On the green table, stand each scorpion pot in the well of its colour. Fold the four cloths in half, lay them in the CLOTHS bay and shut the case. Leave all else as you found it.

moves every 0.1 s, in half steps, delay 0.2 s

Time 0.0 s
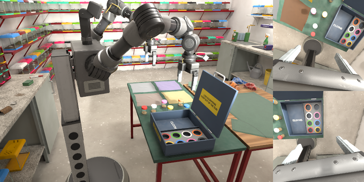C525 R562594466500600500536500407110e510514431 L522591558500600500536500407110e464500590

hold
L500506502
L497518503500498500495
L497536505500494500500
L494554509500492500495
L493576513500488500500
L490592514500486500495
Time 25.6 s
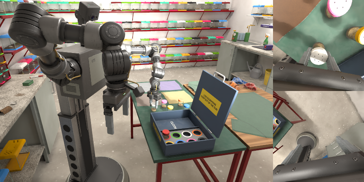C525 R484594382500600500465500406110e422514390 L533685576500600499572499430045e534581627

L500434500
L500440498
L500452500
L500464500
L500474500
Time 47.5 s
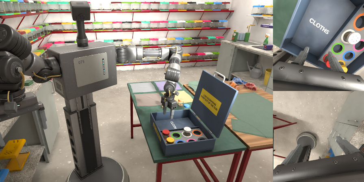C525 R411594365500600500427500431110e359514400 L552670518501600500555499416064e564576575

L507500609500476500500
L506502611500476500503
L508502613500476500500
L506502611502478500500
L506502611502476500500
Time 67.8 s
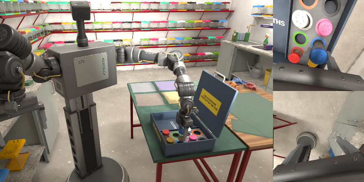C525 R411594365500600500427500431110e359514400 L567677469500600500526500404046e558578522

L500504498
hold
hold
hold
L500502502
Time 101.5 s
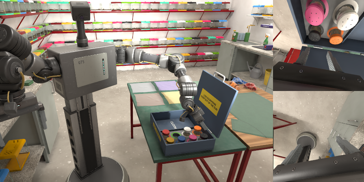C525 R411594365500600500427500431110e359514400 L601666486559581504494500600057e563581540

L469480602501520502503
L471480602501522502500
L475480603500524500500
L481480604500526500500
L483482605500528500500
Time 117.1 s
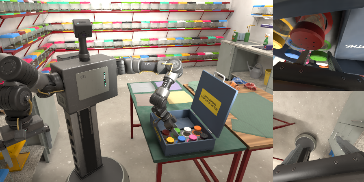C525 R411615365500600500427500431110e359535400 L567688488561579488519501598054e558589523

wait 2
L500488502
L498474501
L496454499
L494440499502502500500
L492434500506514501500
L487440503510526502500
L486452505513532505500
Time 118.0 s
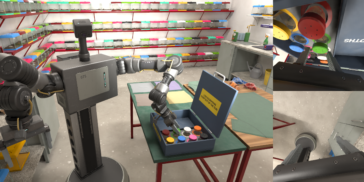C525 R411615365500600500427500431110e359535400 L566678488560579487520500598054e558580525

L487466503513534505500
L487476503513534505500
L487480503514534503497e508482543
L486480505514536503497e506482545
L487484503511536505500e507486549
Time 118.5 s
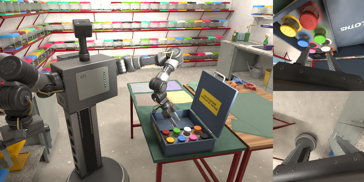C525 R411615365500600500427500431110e359535400 L562668489553583480547491588054e560573537

L486486505511534505500
L488486505513534505500
L488488505513534505500
L488488505513536505500
L486490505514536503500
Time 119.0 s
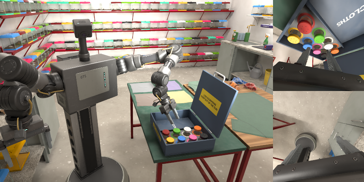C525 R411615365500600500427500431110e359535400 L559664490543587475571484568051e561570548

L486490507514534503500
L486490507513534505500
L488490507511534505500
L488490507511536505500
L488490507513534505500
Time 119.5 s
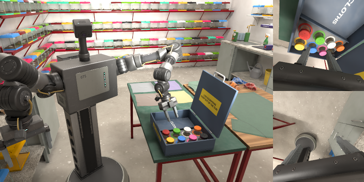C525 R411615365500600500427500431110e359535400 L556661492532591474589481542051e562570556

L486490507513534505500
L486490505514534503497e496486507
L488490507514536503500e496486507
L488490507513536505500e496488507
L487490509513534505500
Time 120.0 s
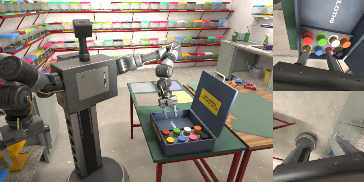C525 R411615365500600500427500431110e359535400 L553659493521595476598481511048e561568560

L487490509513534505500
L488488507514534503500
L488488507514536503500
L488488507514534503500
L487490509513534505500
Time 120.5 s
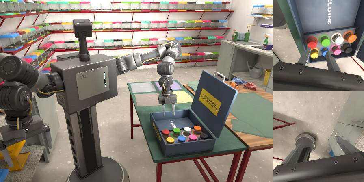C525 R411615365500600500427500431110e359535400 L550656495511598483597485479048e561565560

L487490509513534505500
L487490509513536505500
L489490510514534503500
L489490510514532503497e492482482
L490490508511530505497e492482484
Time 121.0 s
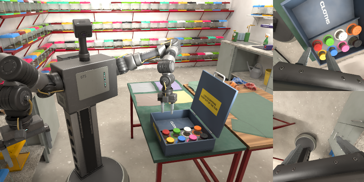C525 R411615365500600500427500431110e359535400 L547654498503600492586493449048e560563558

L492492506509526504497
L495494505506518501500
L497496503504510501500
hold
L500500502502502500500
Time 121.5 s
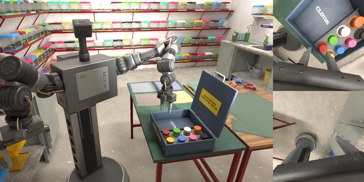C525 R411615365500600500427500431110e359535400 L545652499500600499573499432045e558560555

hold
L500500500
hold
B500500501
B500500505
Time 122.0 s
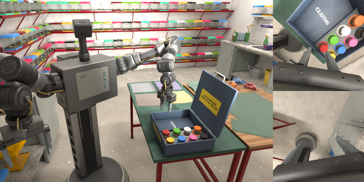C525 R411615365500600500427500431110e359535400 L545652499500600500572500431045e558559554

B500500510
B500500517
B500500522
L501500502 B500500528
R502500500 B500500533
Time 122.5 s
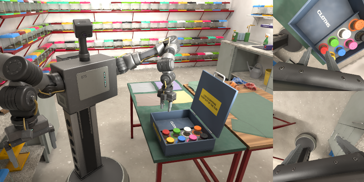C525 R418615365500600500430500428110e365535398 L546652505500600501575500434045e557559561

R502500500 L500500502 B500500538
L500500502 B500500543
B500500548
R501498502 B500500552
L500500502 B500500557
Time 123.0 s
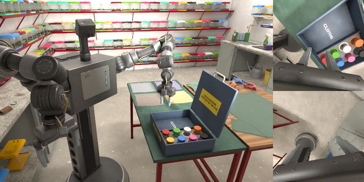C525 R442615367500600500441500419110e384535392 L548652525500600500584500445045e551559582

B500500562
B500500566
R502500500 B500500570
L500500502 B500500573
B500500575
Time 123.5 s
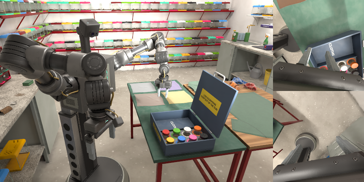C525 R478615379500600500461500408110e416535390 L545652556500600500594500466045e535560612

B500500579
B500500581
B500500583
B500500586
B500500588
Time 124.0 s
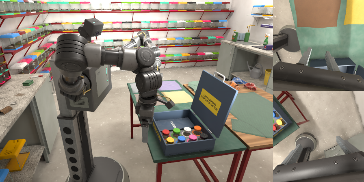C525 R518615404500600500489500401110e455535397 L531652593500600500600500494045e506560644

B500500589
B500500588
B500500589
B500500589
B500500590
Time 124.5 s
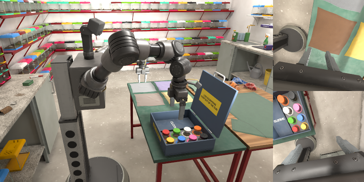C525 R552615444500600500521500402110e495535418 L504652628499600500597501526045e464560668

B500500590
B500500588
B500500587
B500500586
B500500584
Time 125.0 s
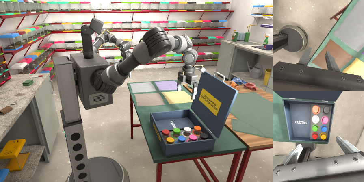C525 R571615493500600500551500414110e525535450 L468652652500600500583501555045e417560677

B500500580
B500500577
B500500574
B500500572
B500500567
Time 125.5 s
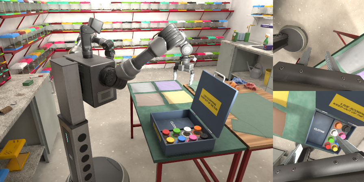C525 R574615541500600500574500433110e543535486 L429652663500600500564500577045e373560672

B500500563
B500500560
R500500498 B500500555
B500500551
B500500546
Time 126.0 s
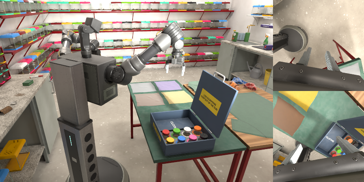C525 R567615577500600500587500451110e549535517 L398652663500600500544500590045e342560660

R500500498 B500500542
L502500500 B500500536
R500500498 B500500530
B500500525
B500500520
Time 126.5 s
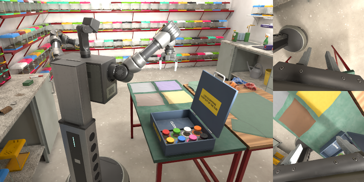C525 R558615599500600500593500464110e549535537 L379652660500600500531500595045e324560649

R500500498 B500500514
R501498496 L502498500 B500500508
hold
hold
hold
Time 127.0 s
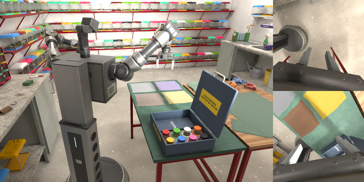C525 R555615605500600500595500469110e549535543 L373652659500600500527500596045e318559644

hold
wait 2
R503500497
R508500494502502500500
R513498487502504500500
R519498480504506501500
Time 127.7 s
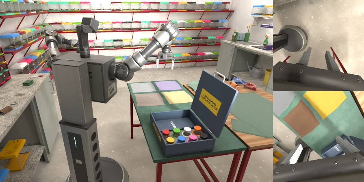C525 R556615605500600500595500468110e549535542 L373652659500600500527500596045e319559645

R523498473505508503500e511504464
R528500468507510504500e513506454
R532502462507510504500e515510448
R535506457509512506500e520518441
R534510453510514509500e522524433
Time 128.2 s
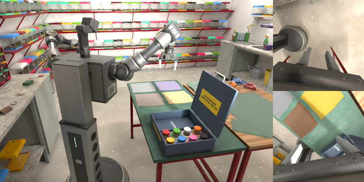C525 R561615599498600505593504462110e552537532 L374651659500600500527500596045e319559645

R533516450510514509500e523530429
R529524447512512511500e524540428
R524532450511512513500e524548426
R518542453513512515500e526558426
R510550459514510518500e527568430
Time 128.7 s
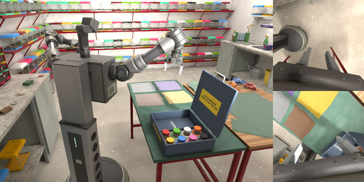C525 R569619587491599515587515453110e558546514 L374652659500600500527501596045e319560644

R500558467514508520500e526578434
R487566478515506522500e526588444
R473570491515502522500e525596455
R459574507517498525500
R445574522517492525500
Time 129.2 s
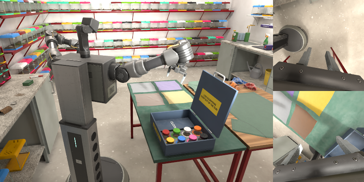C525 R570633578476593528579535450110e565566499 L374651659500600500527501596045e319559644

R431570537517488525500e522608501
R416564552517484525500e522614522
R400556566519480525500e519616540
R387546576519474523500e514606555
R375532581518470521500e512592577
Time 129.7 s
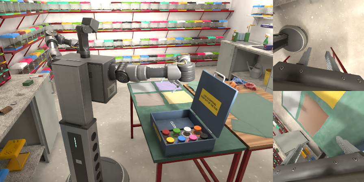C525 R553650586454581537573558464110e571594501 L374651659500600500527500596045e319559644

R366516585519466517500e508578595
R357504583518462512500e503564608
R354494576519458509500e498544619
R353484565517456504500e492528628
R351478555516454500500e485510632
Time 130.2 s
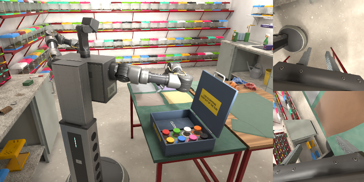C525 R520656607433567532569572495110e572613525 L374652659500600500527500596045e319559645

R356474541517454496500e480490635
R365474531517454490500e472472631
R376476517516454485500e465458629
R387478508515456481500e458442622
R402482499514458477500e452424612
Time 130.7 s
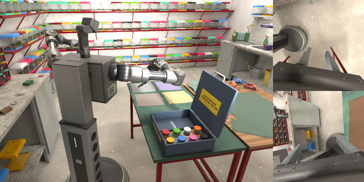C525 R485651618426566512566568532110e566609558 L374652659500600500527500596045e319559645

R418488490512460474500e447416600
R435492488513460472500e439410590
R450498486511464470500e440408578
R466502486512468468500e435404565
R479504487512472466500e433400554
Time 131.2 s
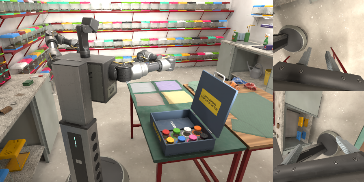C525 R463648617440580496561549563110e553589583 L373651659500600500527500596045e319559645

R493506488510474465500e432404543
R502504490510478467500e432410533
R510504492509480469500e433416523
R517502496509484469500e437420516
R523502497507486471500e440430510
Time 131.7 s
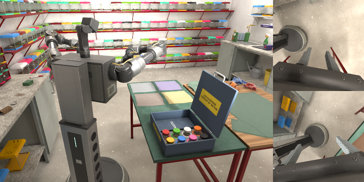C525 R460649614467594493555525579110e536566593 L373651659500600500527500596045e319559645

R525498500507488473500e445436505
R525498500506490477500e450444502
R522496501507492479500e457454500
R520496501506494483500e463462499
R518496502503496486500e469472499
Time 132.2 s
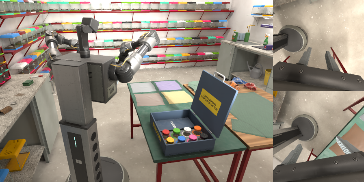C525 R466649614490599497550508586110e523550594 L373651659500600500527500596045e319559645

R514496503502498490500e478478499
R510498502502498492500e484486498
hold
hold
hold
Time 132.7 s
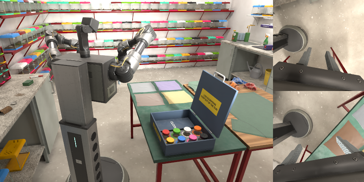C525 R469648614500600500548500588110e518546594 L373652659500600500527500596045e319560645

B501500500
B507500501
B518500501
B531500500
B543500500
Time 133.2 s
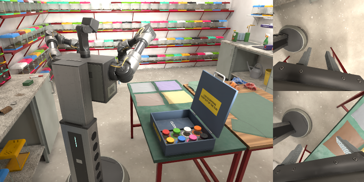C525 R470648616500600500547499588110e519546597 L374651661500600500527500596045e319559647

B552500500
B560500501
B565500501
B566500501
B566500500
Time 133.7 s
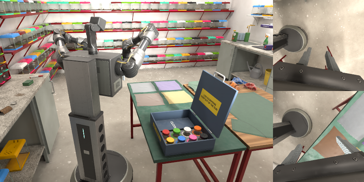C525 R479648644500600500547500588110e528546624 L383651688500600500527500596045e328559674

B564500500
B558500500
B550500501
B540500501
B528500500
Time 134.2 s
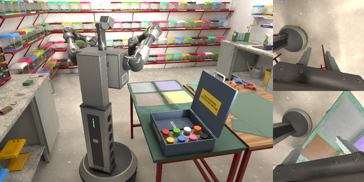C525 R489648674500600500547500588110e538546654 L393652719500600499526501596045e338559703

B516500500
B505500498
B500500490
B499500479
R502500499 B499500468
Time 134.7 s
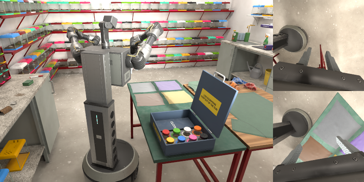C525 R491648681500600500548500588110e541546660 L396652726500600499527501596045e341559712

L505500503 B500500458
L506500501 B500500448
B500500439
R501498496 B500500433
B500500427
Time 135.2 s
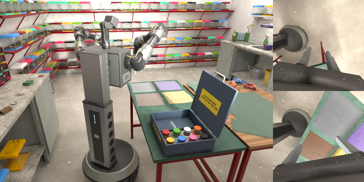C525 R505648670500600500562500579110e550546642 L418652730500600500542501591045e362559725

R502500499500502500500 L502500500 B500500421
B500500418
B500500418
B500500417
B500500418
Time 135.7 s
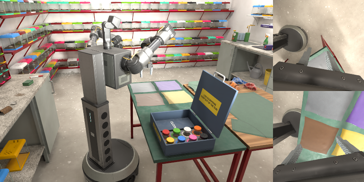C525 R524648647500600500582500558110e559546607 L457652729499600500566501575045e401559740

B500500423
B500500426
B500500431
B500500439
B500500447
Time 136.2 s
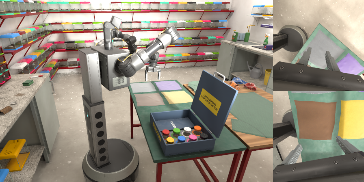C525 R534648620500600500594500533110e557546572 L493652717499600500584501554045e443559743

R498498501 B500500457
L496500501 B500500465
B500500477
R500500502 L497500503 B500500488
R499500504500498500500 L497500503
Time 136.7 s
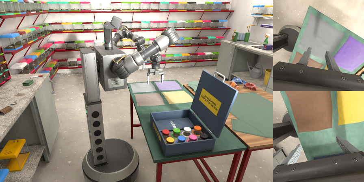C525 R537648605500600500598500519110e552546554 L510651707499600500591501541045e464559740

hold
hold
hold
hold
R500504500 L502504492
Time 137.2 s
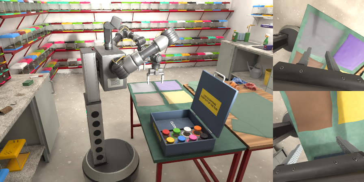C525 R537648605500600500598500519110e552546554 L511652707500600500592500540045e465560740

R498510501500500500493 L504512483500502500500
R495520503 L507520471500506500500
R495528503500502500485 L510528459500508500500
R493536502 L516536444500510500500
R491542504500502500491 L518544432500510500500
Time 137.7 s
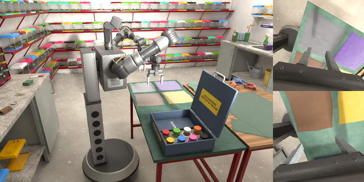C525 R536652605500600500598500518095e553548556 L512655702500600500593500537045e470561738

R490550506500502500500 L520550425500512500500
R490552506500504500491 L521552421498514500500e575526452
R490552508 L520554418498514500500
R488552507500504500490 L520554418500514498500
R488552505e509540529 L522554419500514498500
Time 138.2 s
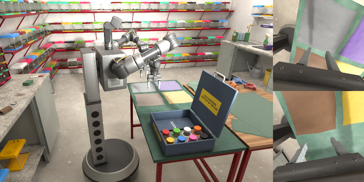C525 R534663607500600500599500516077e557558563 L517668684499600500596501527045e488567728

R490554506500502500489e508540529 L521552421500514500500
R490558508500502500500e507548532 L521552423498512500500
R488566507500504500493e509558531 L518554426499512498500
R488570507e509562529 L514554442500510498500
R488572505e508564527 L510554457500508500500
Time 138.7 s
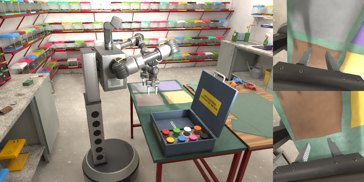C525 R531678609500600499599500513049e559570570 L522681664500600500599500516045e505578712

R493566504502502499500e505560522 L509552473
R495558503 L504550484
R498548501 L502546492
R498544500500500500497e506548501 L499542496
R500534500e508548492 L500534498
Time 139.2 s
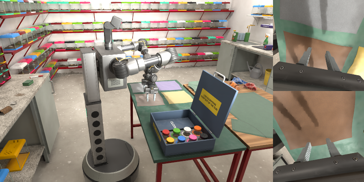C525 R529694610500600500599500512049e560584575 L524694657500600500599500512045e511589705

R500526500e506544491 L498526500500502500500
R500514500
L500504500
hold
L500500500
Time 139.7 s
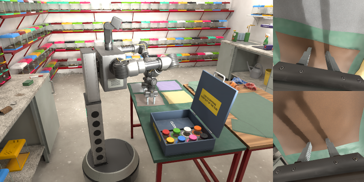C525 R530700610500600500599500512046e562592574 L524700657500600500599500512045e512594704

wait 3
R500500500
R500502500 L500502500
R500504500 L500504500
R500506500 L500506500
R500506500 L498506500
